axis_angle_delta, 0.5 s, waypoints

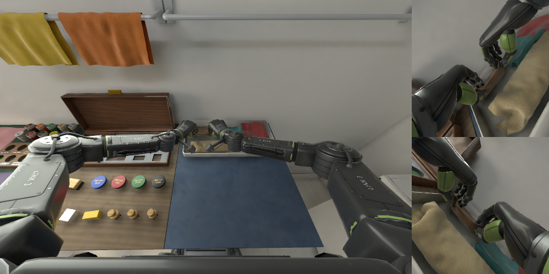R 610 -28 850, 47 17 -87, 77 40 49, 2, tips 16 42 122, 21 59 125, 4 58 124, -13 55 121, -28 56 109. L 606 64 847, 45 -17 -88, -76 44 -48, 1, tips 16 -42 123, 21 -58 124, 4 -57 125, -12 -53 121, -27 -55 109. Base. Head 0 49. Camera 102 0 1392, 66 0 -75, 0 -100 0

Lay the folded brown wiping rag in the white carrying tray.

right position: -1.0 0.0 -0.9; rotation: -0.05 -1.00 -0.02 1.1; gripper: 0.0; thumb: 0.0 0.6 -0.2; index: 0.0 -0.7 -0.2; middle: 0.0 -0.1 -0.1; ring: 0.0 0.0 0.0; little: 0.0 0.1 0.0
left position: -1.0 0.1 -0.8; rotation: 0.10 -0.99 0.05 1.1; gripper: 0.0; thumb: 0.1 -0.8 -0.3; index: -0.1 0.4 -0.1; middle: -0.1 0.3 -0.2; ring: 0.0 0.0 0.0; little: 0.0 -0.1 0.0
base: 0.0 0.0 0.0
